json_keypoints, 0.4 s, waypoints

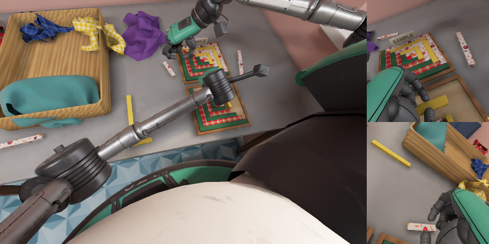R 472 -226 84, -1 0 -100, 37 93 0, 10, tips 17 29 107, 18 64 107, 6 44 74, -10 41 66, -22 39 59. L 322 -315 40, -11 -35 -93, -97 26 2, 4, tips 18 -33 106, 18 -59 108, 7 -45 62, -10 -43 56, -22 -41 51. Base. Head -27 61. Camera 108 -31 493, 32 -22 -92, -46 -89 6
{"right": {"points": [472.5, -226.8, 203.9, 466.4, -240.2, 83.9, 477.2, -212.7, 83.9], "thumb": [17.3, 29.3, 106.6], "index": [17.6, 64.0, 107.4], "middle": [5.9, 43.6, 73.8], "ring": [-9.8, 40.5, 65.8], "little": [-21.7, 39.5, 59.4]}, "left": {"points": [334.7, -272.9, 151.3, 309.8, -312.2, 40.0, 333.4, -318.5, 39.7], "thumb": [17.7, -32.9, 106.4], "index": [18.1, -59.2, 108.3], "middle": [6.6, -45.4, 62.3], "ring": [-10.5, -42.9, 55.9], "little": [-22.0, -41.4, 51.1]}, "base": [0.0, 0.0, 0.000], "head": [-0.478, 1.058]}

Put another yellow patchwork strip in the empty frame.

{"right": {"points": [471.9, -226.0, 204.1, 466.1, -239.6, 84.1, 477.1, -211.9, 84.2], "thumb": [17.1, 28.9, 107.3], "index": [17.3, 63.6, 107.3], "middle": [5.8, 43.9, 74.2], "little": [-21.4, 39.7, 59.4]}, "left": {"points": [337.7, -273.8, 139.2, 313.4, -313.5, 28.1, 333.4, -319.0, 27.6], "thumb": [17.9, -38.7, 103.2], "index": [19.3, -52.2, 104.9], "middle": [6.7, -44.5, 62.9], "ring": [-9.8, -42.3, 55.9], "little": [-21.6, -41.5, 51.3]}, "base": [-0.1, -0.3, 0.000], "head": [-0.478, 1.057]}
